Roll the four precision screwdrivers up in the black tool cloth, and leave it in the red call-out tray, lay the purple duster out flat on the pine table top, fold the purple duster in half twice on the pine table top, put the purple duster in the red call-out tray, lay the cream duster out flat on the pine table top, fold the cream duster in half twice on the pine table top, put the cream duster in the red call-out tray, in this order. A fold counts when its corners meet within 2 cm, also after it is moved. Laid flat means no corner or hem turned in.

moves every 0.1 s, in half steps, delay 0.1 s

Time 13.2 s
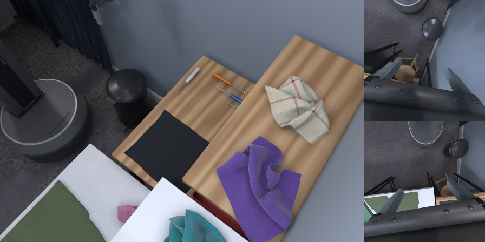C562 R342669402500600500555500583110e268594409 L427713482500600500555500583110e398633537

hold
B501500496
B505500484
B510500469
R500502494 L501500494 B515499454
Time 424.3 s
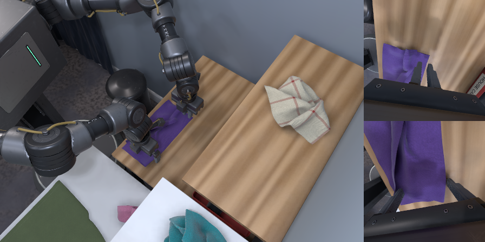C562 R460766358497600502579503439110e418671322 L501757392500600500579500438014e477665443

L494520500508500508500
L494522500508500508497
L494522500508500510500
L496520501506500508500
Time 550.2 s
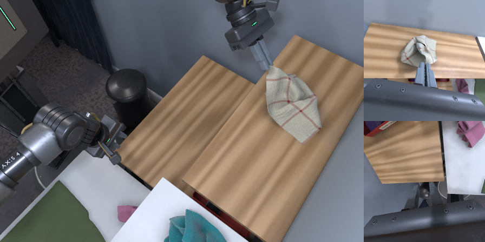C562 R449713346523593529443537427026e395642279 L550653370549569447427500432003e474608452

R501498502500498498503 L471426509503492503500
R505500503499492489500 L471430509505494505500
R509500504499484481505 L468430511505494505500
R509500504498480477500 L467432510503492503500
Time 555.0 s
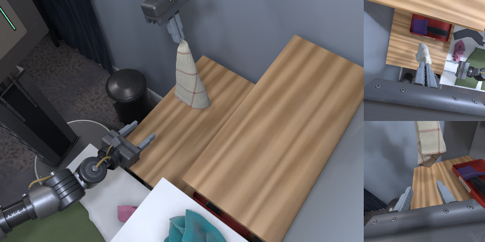C562 R467712355558534574579500439061e376672270 L496649386525595481438500421003e460581458

hold
hold
hold
hold
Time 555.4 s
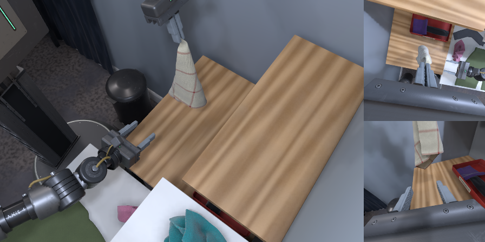C562 R467712355558534574579500439061e376672270 L496649386525595481438500421003e460581458

hold
hold
hold
hold
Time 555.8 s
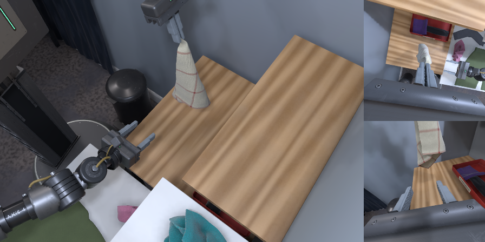C562 R467712355558534574579500439061e376672270 L496649386525595481438500421003e460581458

hold
hold
hold
hold
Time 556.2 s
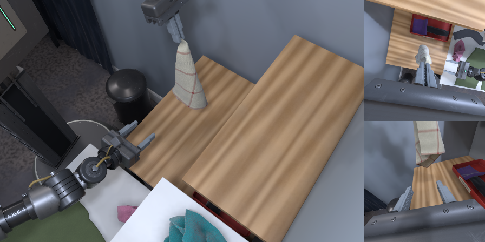C562 R467712355558534574579500439061e376672270 L496649386525595481438500421003e460581458

hold
hold
hold
hold
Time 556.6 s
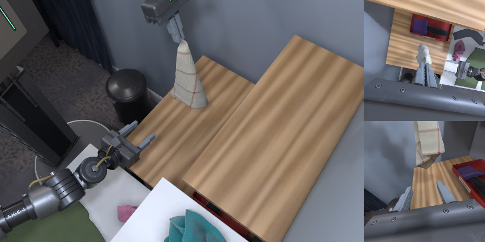C562 R467712355558534574579500439061e376672270 L496649386525595481438500421003e460581458

hold
hold
hold
hold
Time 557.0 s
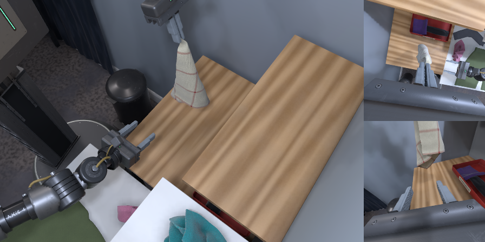C562 R467712355558534574579500439061e376672270 L496649386525595481438500421003e460581458

hold
hold
hold
hold
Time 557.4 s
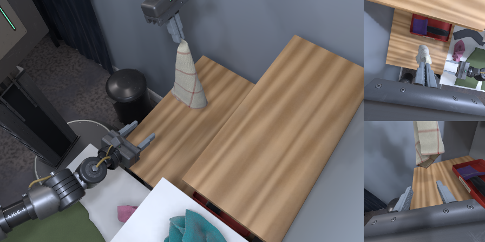C562 R467712355558534574579500439061e376672270 L496649386525595481438500421003e460581458

hold
hold
hold
hold
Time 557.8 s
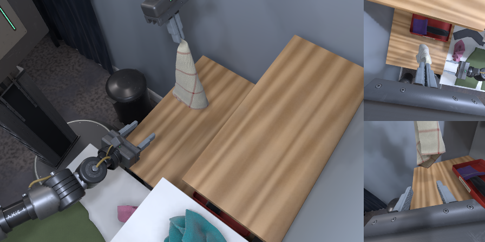C562 R467712355558534574579500439061e376672270 L496649386525595481438500421003e460581458

hold
hold
hold
hold
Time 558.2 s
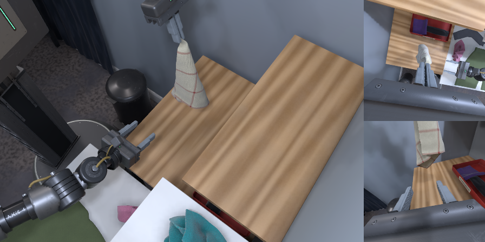C562 R467712355558534574579500439061e376672270 L496649386525595481438500421003e460581458

hold
hold
hold
hold
hold
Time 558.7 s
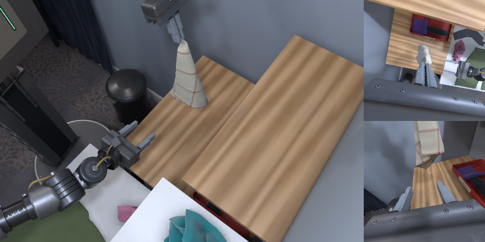C562 R467712355558534574579500439061e376672270 L496649386525595481438500421003e460581458

hold
hold
hold
hold
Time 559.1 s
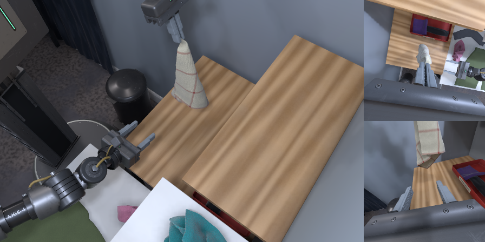C562 R467712355558534574579500439061e376672270 L496649386525595481438500421003e460581458

hold
hold
hold
hold
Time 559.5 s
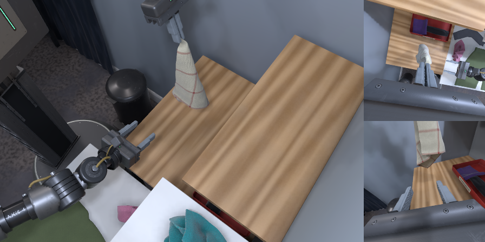C562 R467712355558534574579500439061e376672270 L496649386525595481438500421003e460581458

hold
hold
hold
hold
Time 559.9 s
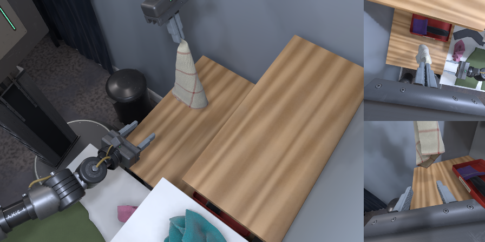C562 R467712355558534574579500439061e376672270 L496649386525595481438500421003e460581458

hold
hold
hold
hold
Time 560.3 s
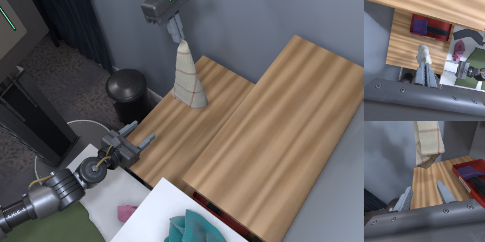C562 R467712355558534574579500439061e376672270 L496649386525595481438500421003e460581458

hold
hold
hold
hold
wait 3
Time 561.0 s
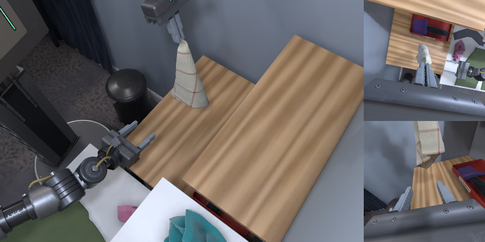C562 R467712355558534574579500439061e376672270 L496649386525595481438500421003e460581458

hold
hold
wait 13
R501498502500502500496 L498500500500496500500
R506494508500508500500 L498500500500486500500e492492490
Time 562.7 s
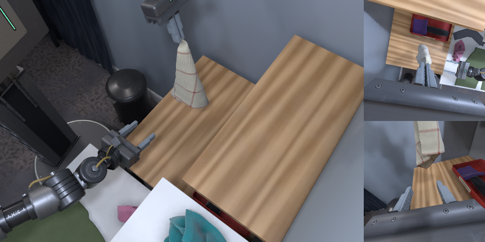C562 R467712356558534574579500438057e376672270 L496649386525595481439500421003e460581458

R511490513500514498496 L500500500500476500500
R515488516500518498500 L500498500500472500500e487484478
R516486517502518499496 L500498500500470500500
R516484518503518497500 L500500500500470500500e487486476
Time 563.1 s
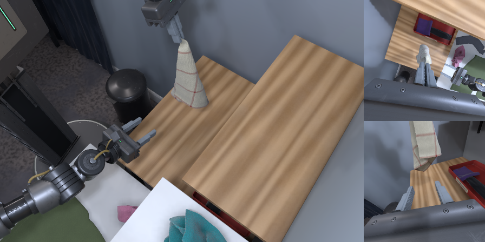C562 R470710358566533567571500430049e377674272 L496649386528595486454500411003e458579455

R516486518501518496497 L500502500500468500500
R516486517501520496500 L500500500500468500500e486486474
R516486517502520499497 L498498500500470500500e482482473
R516486518502518499500 L500498500500470500500
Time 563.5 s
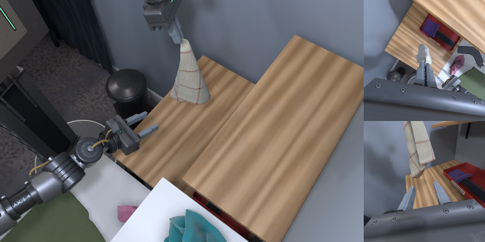C562 R474707362575531558561499421043e379677275 L496649386530595492475500403003e455576450

R516486517501518496496 L500500500500470500500
R516486517501518496500 L500500500500470500500e486492472
R516486517502520499497e519512523 L500500500502470500500e479486470
R516484517502520499500 L500498502500468498500
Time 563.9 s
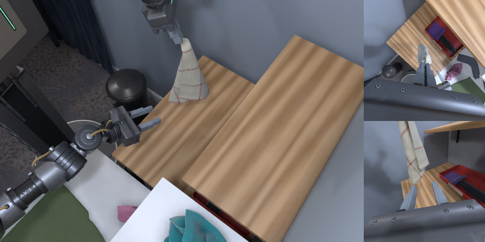C562 R477705365583529548551499414036e382680279 L497649386530595499496500400003e452574444

R515486516501520496496 L498498500500470498500
R516486518501518496500 L498500500500470500500
R516486517500518498497 L500500500500470500500e489498470
R516486517502518499500 L501500502500470500500
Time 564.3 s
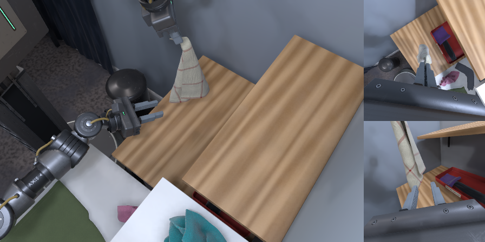C562 R480702368588527539540499408029e385683284 L496649386530595505515500401003e451575440

R516486517503520497497 L500498500500470500500e483494469
R516486517501520496500 L498500500500468500500
R515488516500518498500 L498498500500470500500e485496469
R508492510 L500500502500482500500
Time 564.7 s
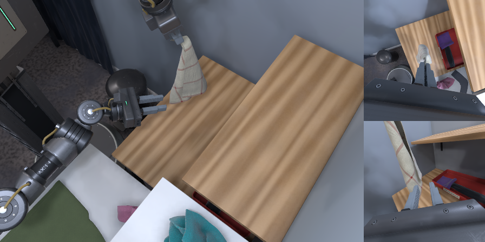C562 R484699372593525525526500403026e390687293 L496649386528595512538500408003e448574433

hold
hold
hold
R500500500
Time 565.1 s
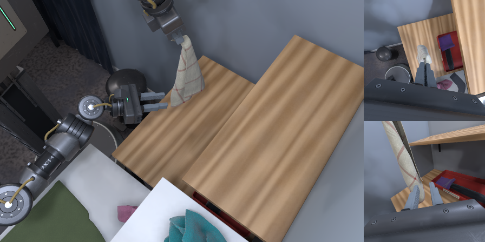C562 R484699373594525524525500403026e391687294 L496649386528595513541500409003e448574432

hold
L500500500
hold
hold
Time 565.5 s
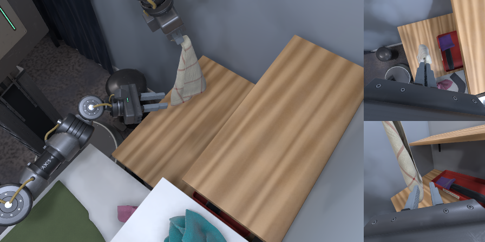C562 R484699373594525524525500403026e391687294 L496649386528595513541500409003e448574432

hold
hold
hold
hold
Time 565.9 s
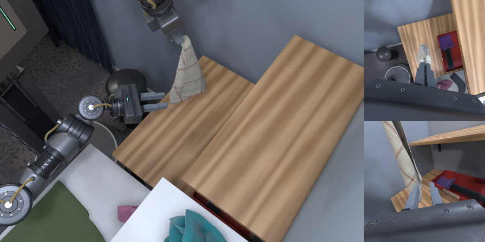C562 R484699373594525524525500403026e391687294 L496649386528595513541500409003e448574432

hold
hold
hold
hold
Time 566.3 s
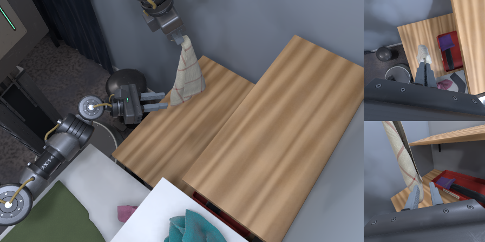C562 R484699373594525524525500403026e391687294 L496649386528595513541500409003e448574432

hold
hold
hold
hold
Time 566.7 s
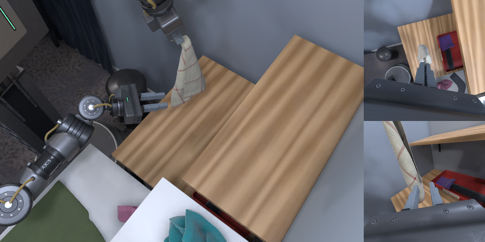C562 R484699373594525524525500403026e391687294 L496649386528595513541500409003e448574432

hold
hold
hold
hold
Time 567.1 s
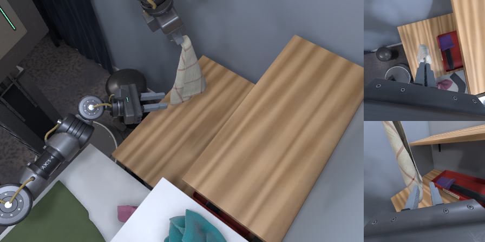C562 R484699373594525524525500403026e391687294 L496649386528595513541500409003e448574432

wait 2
R511504505
R523506508
R531508510
R531508510
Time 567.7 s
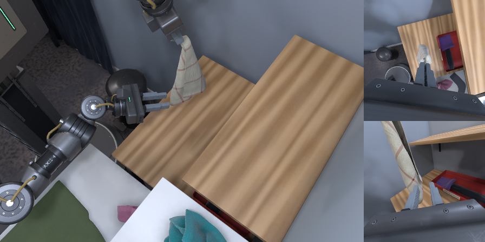C562 R487700373594525524525500403026e393687297 L496649386528595513541500409003e448574432

R529510509
R527508509
R525506508
R523506508
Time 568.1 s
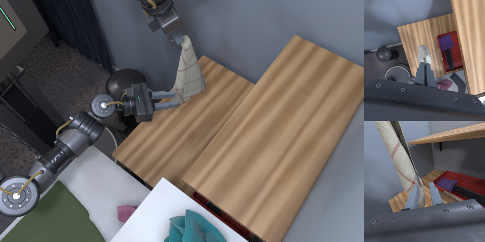C562 R493701375594525524525500403026e395687301 L496649386528595513541500409003e448574432

R520506509
R518504509
R517504506500502500500
R515504506
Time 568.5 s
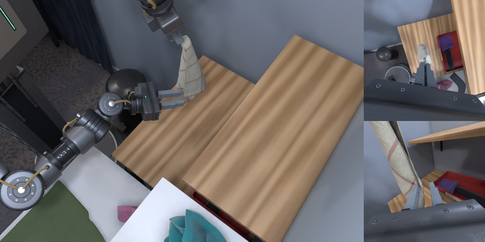C562 R497703377594525524525500403026e397687304 L496649386528595513541500409003e448574432

R515504506
R515504506
R515504506
R513504505
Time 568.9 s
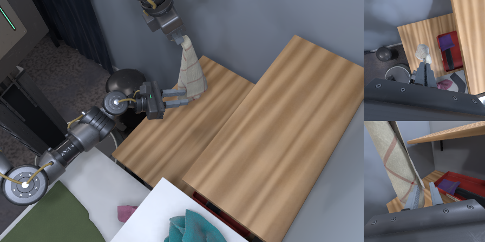C562 R500703378594525523524500403026e399687306 L496649386528595513541500409003e448574432

R508502502
hold
hold
R500500502
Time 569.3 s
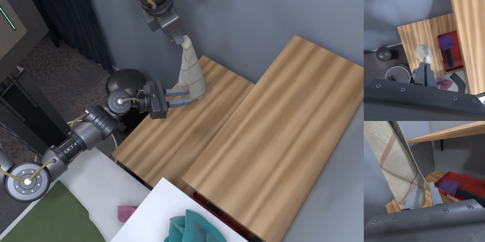C562 R502704379594525523524500403026e399687308 L496649386528595513541500409003e448574432

hold
hold
hold
hold
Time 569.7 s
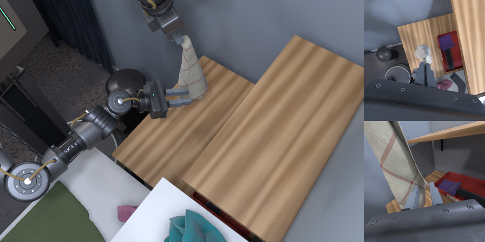C562 R502704379594525523524500403026e400687308 L496649386528595513541500409003e448574432

hold
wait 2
R501498494
R502498490500500500504
R503500486
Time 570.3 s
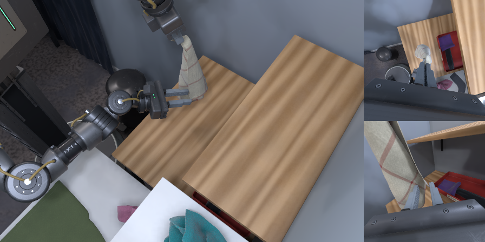C562 R502704378594525523524500403026e399687308 L496649386528595513541500409003e448574432

R501500488500500500506
R501500488
R502500490
R502500492
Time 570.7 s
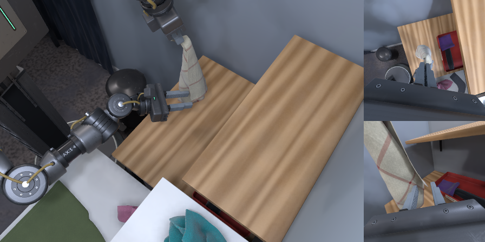C562 R503704376594525523524500403032e399686306 L496649386528595513541500409003e448574432

hold
hold
hold
hold
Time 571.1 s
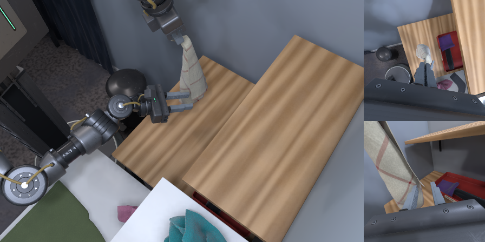C562 R503704375594525523524500403032e399686306 L496649386528595513541500409003e448574432

hold
hold
hold
hold
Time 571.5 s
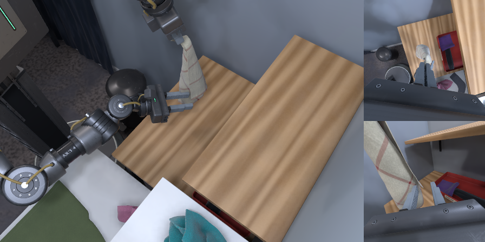C562 R503704375594525523524500403032e399686306 L496649386528595513541500409003e448574432

hold
hold
hold
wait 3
L496500499500508500500
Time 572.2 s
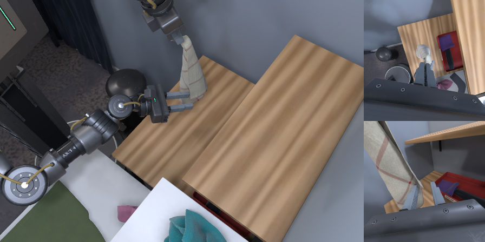C562 R503704375594525523524500403032e399686306 L496649386528595513541500409003e448574432

L494500499500520500500
L494498499500526500500
L494500500500526500500
L494500500500526500500
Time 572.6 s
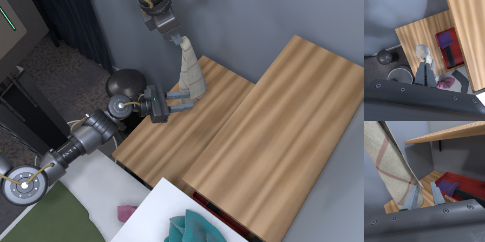C562 R503704375594525523524500403032e399686306 L496649386530595509528500404003e448572436

L492500498500526500500
L494498499500526500500
L494498499500526500500
L492500498500526500500
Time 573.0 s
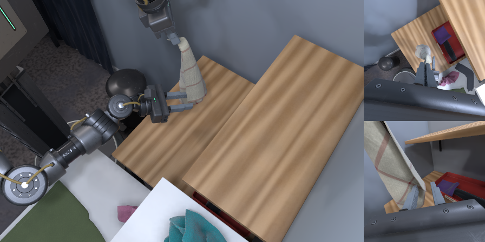C562 R503704375594525523524500403032e399686306 L494649386531595504510501401003e448571440

L492500498500526500500
L494500499500526500500
L494500499500526502500
L494500499500526502500e512506526
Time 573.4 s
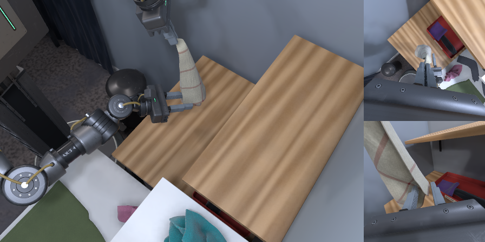C562 R503704375594525523524500403032e399686306 L493649386531595499494501400003e449571444

L494498499498524500500
L496500501500516500500
L498500500500506500500
hold
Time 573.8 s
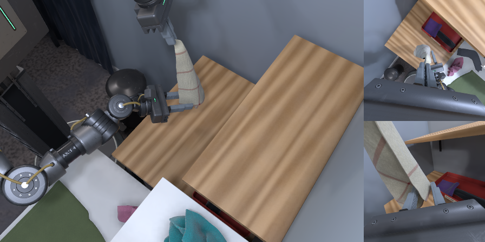C562 R503704375594525523524500403032e399686306 L492649385530595493478500403003e450571448

hold
hold
hold
hold
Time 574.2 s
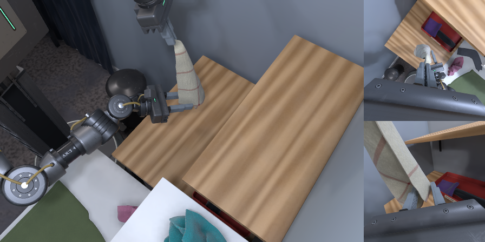C562 R503704375594525523524500403032e399686306 L492649385530595493478500402003e450572448

hold
hold
hold
hold
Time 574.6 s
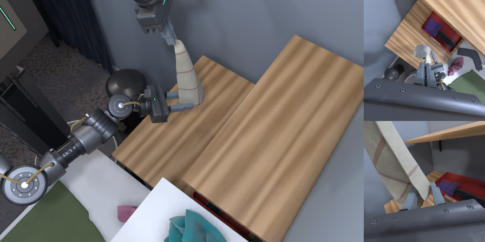C562 R503704375594525523524500403032e399686306 L492649385530595493478500402003e450572448

hold
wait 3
R500500500500500500494
hold
hold
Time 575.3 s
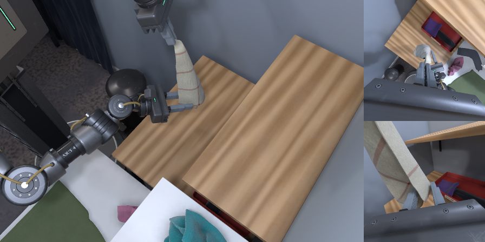C562 R503704375594525523524500403032e399686306 L492649385530595493478500402003e450572448

R500500500500500500504
R500500500500500500504
R500498500500500500504
R500498500500500500504
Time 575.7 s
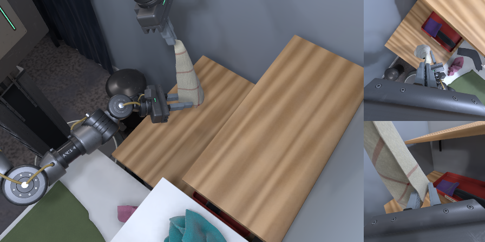C562 R503704375594525523524500403020e399686306 L492649385530595493478500402003e450572448

R500500500500500498504
R498500500500500498504
R498500500500500500504
R500500500500500500504
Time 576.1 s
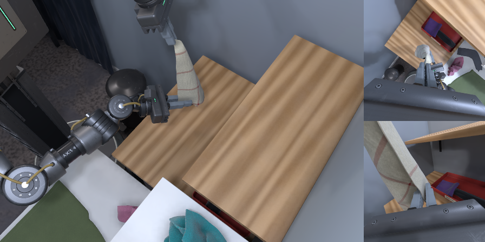C562 R503704375594524523524500403007e399686306 L492649385530595493478500402003e450572448

R500500500500500500504
R500500500500500500504
hold
hold
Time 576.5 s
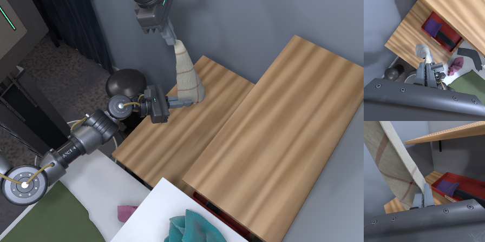C562 R503704375594524523524500403002e399686306 L492649385530595493478500402003e450572448

hold
hold
hold
hold
R489492487492500506500 L506502500500508498500
